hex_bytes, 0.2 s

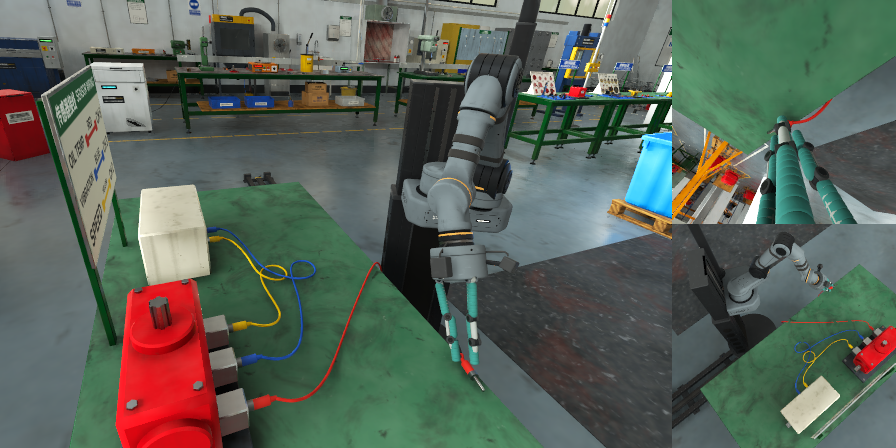R 272 509 498, 11 83 -54, -18 56 81, 26. Base. Camera 539, 3 45 89, 100 -6 0

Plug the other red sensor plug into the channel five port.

802808869800800800CBF800800800
